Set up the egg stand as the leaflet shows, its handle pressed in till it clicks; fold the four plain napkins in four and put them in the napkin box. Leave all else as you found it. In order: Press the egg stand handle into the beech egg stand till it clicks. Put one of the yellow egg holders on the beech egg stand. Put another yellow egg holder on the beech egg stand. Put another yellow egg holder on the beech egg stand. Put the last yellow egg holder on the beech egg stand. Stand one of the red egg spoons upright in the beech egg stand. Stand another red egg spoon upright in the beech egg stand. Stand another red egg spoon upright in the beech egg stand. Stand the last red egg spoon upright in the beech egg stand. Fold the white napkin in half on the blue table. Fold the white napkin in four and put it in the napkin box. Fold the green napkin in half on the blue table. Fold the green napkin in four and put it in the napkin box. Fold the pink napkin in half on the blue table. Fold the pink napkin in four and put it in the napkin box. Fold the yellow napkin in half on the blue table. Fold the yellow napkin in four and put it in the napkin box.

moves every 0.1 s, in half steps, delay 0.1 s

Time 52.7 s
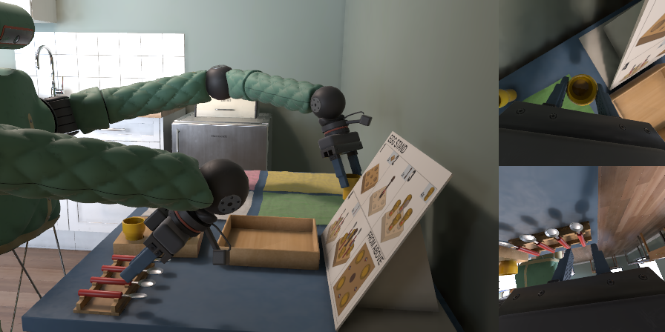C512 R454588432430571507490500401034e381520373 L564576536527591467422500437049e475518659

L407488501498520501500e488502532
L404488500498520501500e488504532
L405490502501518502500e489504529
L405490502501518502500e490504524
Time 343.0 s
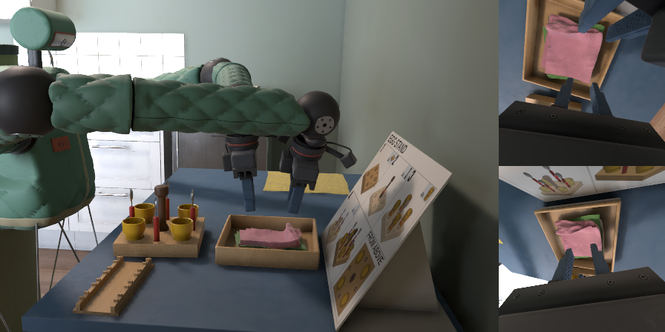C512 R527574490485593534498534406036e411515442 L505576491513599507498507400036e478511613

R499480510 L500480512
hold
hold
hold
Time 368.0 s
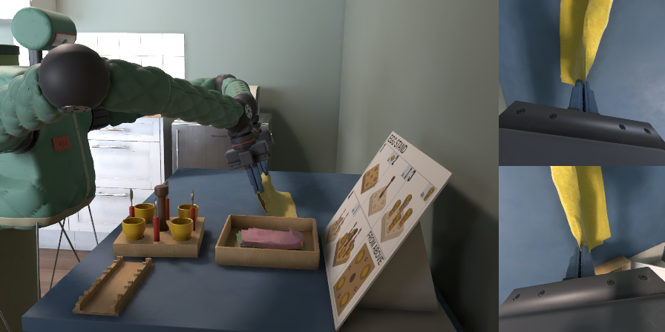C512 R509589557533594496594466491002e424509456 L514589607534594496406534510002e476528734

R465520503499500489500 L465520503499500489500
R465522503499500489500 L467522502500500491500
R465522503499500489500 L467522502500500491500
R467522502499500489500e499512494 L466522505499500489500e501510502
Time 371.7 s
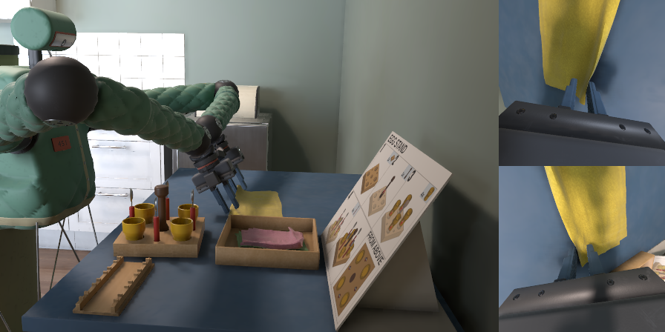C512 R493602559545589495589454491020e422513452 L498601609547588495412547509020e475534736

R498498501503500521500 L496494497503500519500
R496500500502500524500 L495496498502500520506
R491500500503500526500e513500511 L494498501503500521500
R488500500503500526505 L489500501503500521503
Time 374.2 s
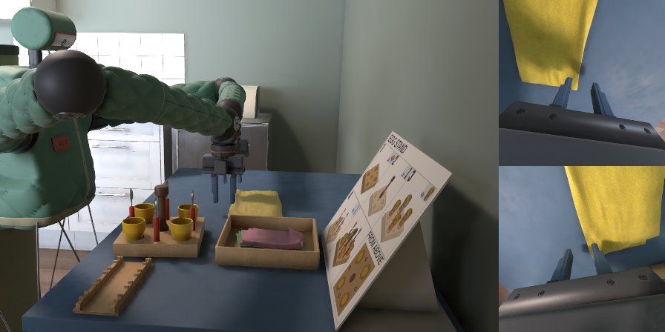C512 R488595560501600499598499481040e424510455 L490594609506600500400506500040e476530734

R523488505499532503500 L494488489496466497500
R523490505499532503500 L494490489496466497500e506496490
R523488504498532501503 L494488489496466497503e506496490
R523488504500532500500 L492488489496466497500e507498487
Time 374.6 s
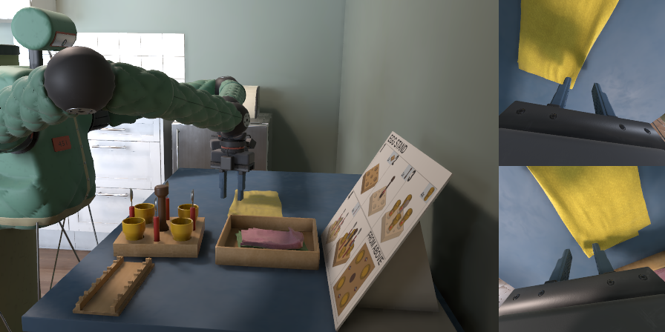C512 R494593561499600498591500458043e427508459 L490592607508600499404507474043e476529733

R523488505500532500500 L492490489496466497500e507500484
R525488504499532503500 L494490489496466497500e507500487
R525488504499532503503 L495490491496466497504e506500490
R523488505499532503500 L492490490496468497500e507500487
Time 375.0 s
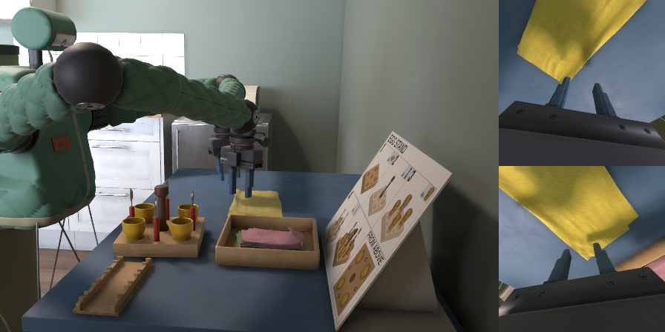C512 R499591563497600499578502438046e430507463 L489591605510599498413508451047e477527731

R523488505498534501500 L492490490496466497500e507500487
R523488504498534501500 L494490489496466497500e507500484
R523488505500534500503 L494490489496466497504e507498484
R523488505501532502500 L493488488496466497500
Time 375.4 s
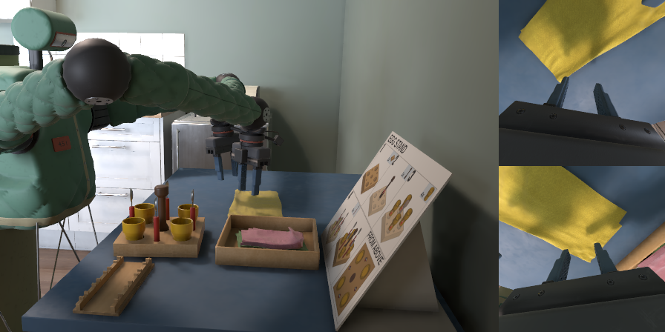C512 R505589564495600499560502420049e432505467 L488589603512599498429508430051e478526729

R525490504499532503500 L495490487496466497500
R523490505499532503500e519496526 L500492484496466497500
R523490508498532501504e520496528 L505494479496466500500
R522490515498532501500e524502530 L508496473496466500500
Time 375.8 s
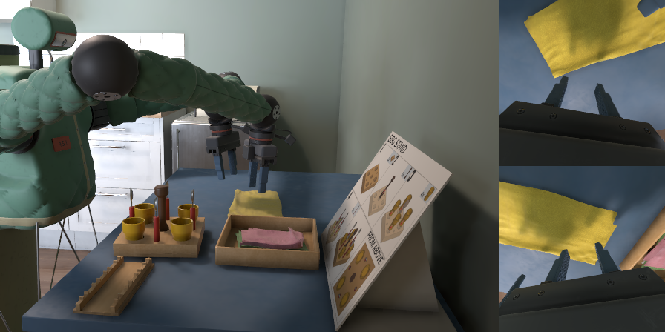C512 R510588565493600499539502408053e435503471 L488588599514599499449506414051e480525725

R521494522499532503500e529506536 L513498465496466500503
R522498531497532504500 L517500464496466500500
R519500542498532505503 L518500463496466500504
R517504552497532506500 L520500462495466498500
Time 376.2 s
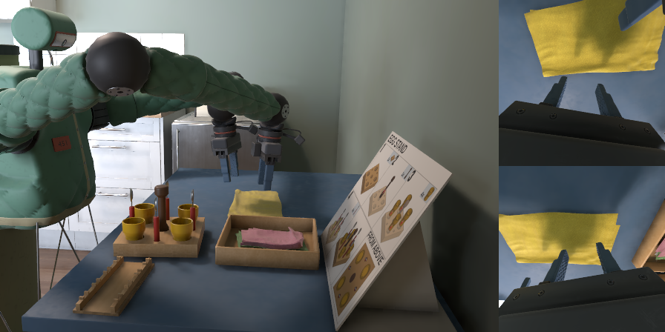C512 R515588572490599500516502401056e440502479 L492588592513599499473503404055e483525718

R516508555497530506500 L520502462496468497500
R513520548497524504500 L517512468497472499500
R509534536499518503500 L511528474497478499500e514516467
R504544520498512501500 L505544484497486499500
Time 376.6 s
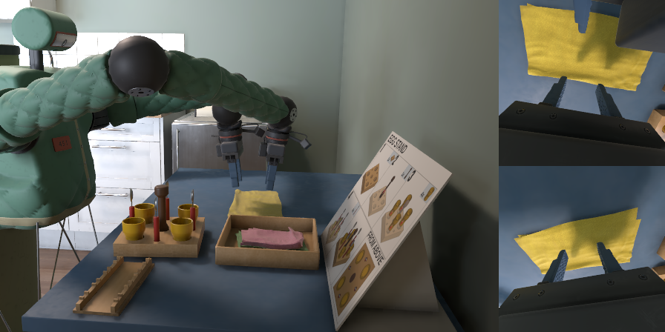C512 R519592582486599500497500400056e447504489 L496592585514599500493501400055e486526710

R499548507 L501552493
R498542501 L499544498
R496528497 L497526499
R496512497 L496512497
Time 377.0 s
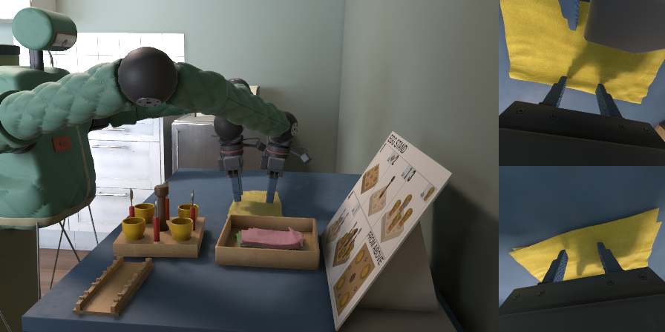C512 R519602583486599500495499400056e449508490 L496601584514599499496500400055e487531710

L497504499
hold
hold
hold
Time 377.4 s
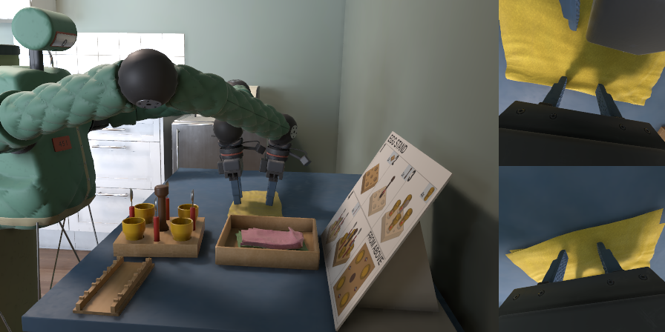C512 R519602583486599500495499400056e449509490 L496602584514599499495500400055e487532710

R497498499
R497502499 L497500499
R497504499 L499504498
R497506499 L499506498
R497504499 L499504498
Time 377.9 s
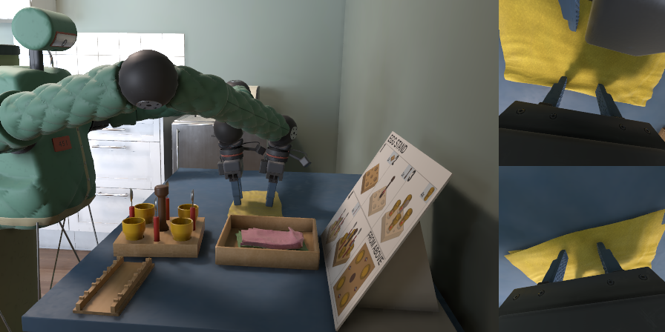C512 R519604583486599500495499400056e450510490 L496603584514599499495500400055e487532709

R497504499 L497504499
R497504499 L497504499
R495506498 L499504498
L499504498
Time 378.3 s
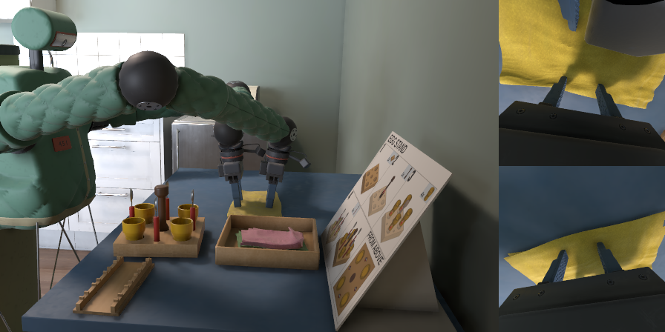C512 R519604583486599500495500400056e450510490 L496604584514599499495500400055e487533709

L499506498
R497504499
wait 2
R497504499501500502490 L499506498500500500490
R497504499501500502490 L499506498500500500490
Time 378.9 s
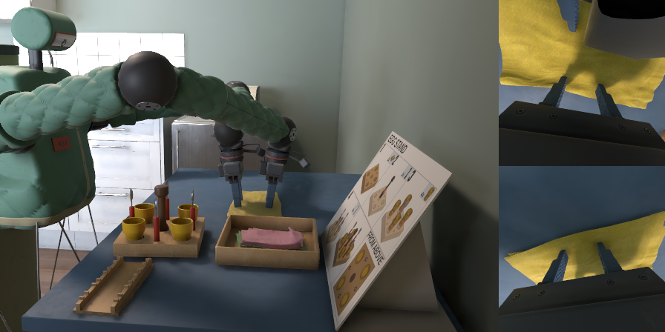C512 R519604583486599500495500400056e450510490 L496604584514599499495500400055e487533709

R496504497498500501500 L499504498500500500490
hold
R497504499500500500492 L497504499500500500492
hold
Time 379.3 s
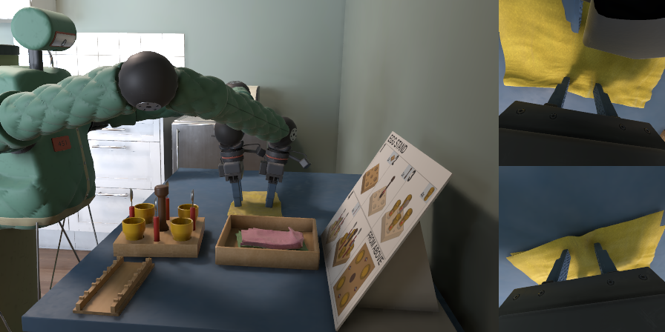C512 R519604583486599500495500400046e450510490 L496604584514599499495500400045e487533709

hold
hold
R496504497498500501490 L497502499500500500492
R496504497498500501490
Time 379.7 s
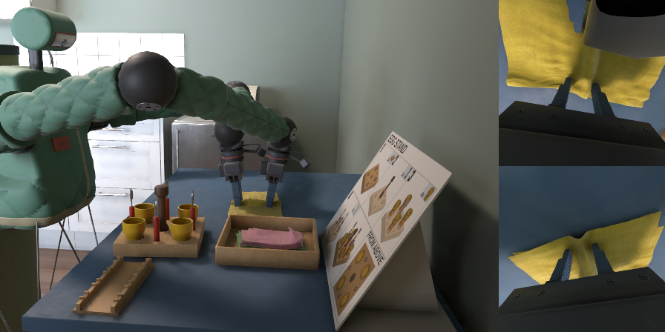C512 R519604583486599501495500400030e450510490 L496604584514599499495500400031e487533709

R496504497500500500503 L499504498
hold
R496504497500500500494 L497504499502500499490
hold
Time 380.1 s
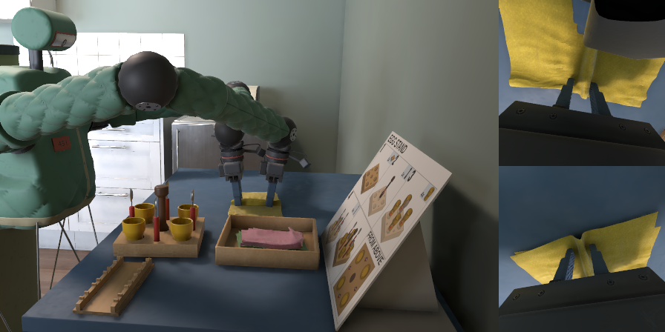C512 R519604583486599501495500400032e450510490 L496604584514599499495500400022e487533709

L498504501500500500503
hold
R497504499498500501490 L497504499500500500490
R497504499499500503490 L499504498500500500490
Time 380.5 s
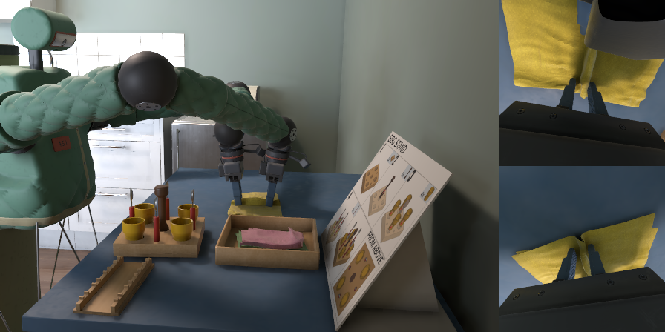C512 R519604583486599500495500400015e450510490 L496604584514599499495500400023e487533709

hold
R496504497500500500500
R496504497500500500493 L497504499502500499493
R496504497500500500493 L497504499502500499493
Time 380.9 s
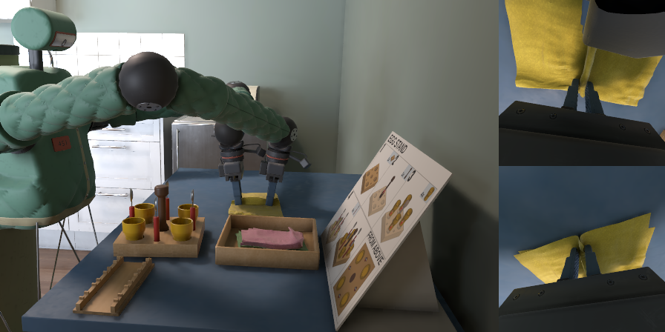C512 R519604583486599500495499400007e450510490 L497604584514599499495500400014e487533709

L497504499500500500493
L497504499500500500495
hold
hold
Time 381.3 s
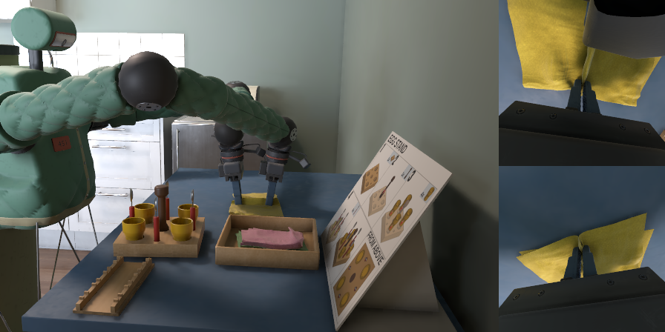C512 R519604583486599500495500400006e450510490 L496604584514599499495500400005e487533709

hold
hold
L498504501500500500490
hold
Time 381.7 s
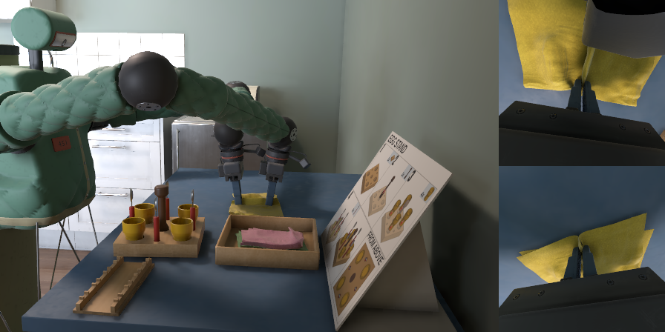C512 R519604583486599500495500400006e450510490 L497604584514599499495500400003e487533709

R499504498500500500490
L497506499
hold
R497504499 L497504499
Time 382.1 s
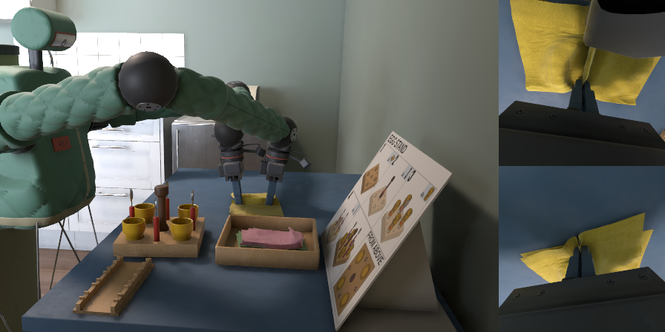C512 R519604583485599500495499400003e450510490 L497604584514599499495500400003e487533709

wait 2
R497500499 L497500499
R497492499 L496492500
R497478499 L496478500
R499464498501500497500 L496464500
R499454498 L493454499
